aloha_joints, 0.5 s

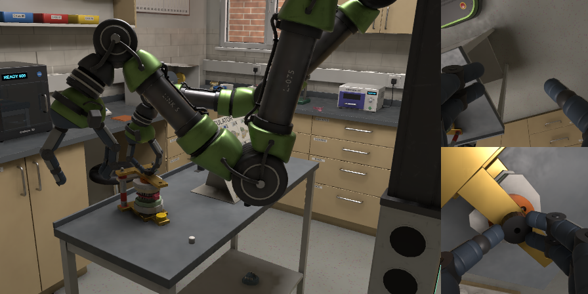R joints -24 34 60 6 -65 168, 642 32 162, -14 -10 -98, -81 -56 18, 20, tips 0 -18 144, 12 19 146, -12 18 145. L joints 32 5 133 -22 -102 -157, 387 459 333, 0 0 -100, 40 91 0, 60, tips 0 39 145, 12 -38 146, -12 -38 147. Torso joints 837. Base. Camera -182 883 590, 52 -80 -29, -83 -55 2
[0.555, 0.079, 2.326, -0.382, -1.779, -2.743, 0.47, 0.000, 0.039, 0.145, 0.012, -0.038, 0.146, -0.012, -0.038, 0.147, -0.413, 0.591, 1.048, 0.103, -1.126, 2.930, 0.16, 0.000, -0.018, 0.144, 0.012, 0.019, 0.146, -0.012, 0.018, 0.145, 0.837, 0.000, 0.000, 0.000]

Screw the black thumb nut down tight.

[0.556, 0.079, 2.328, -0.381, -1.780, -2.744, 0.48, 0.000, 0.039, 0.145, 0.012, -0.038, 0.146, -0.012, -0.037, 0.147, -0.413, 0.588, 1.062, 0.107, -1.138, 2.919, 0.19, 0.000, -0.021, 0.144, 0.012, 0.022, 0.146, -0.012, 0.021, 0.145, 0.837, 0.000, 0.000, 0.000]
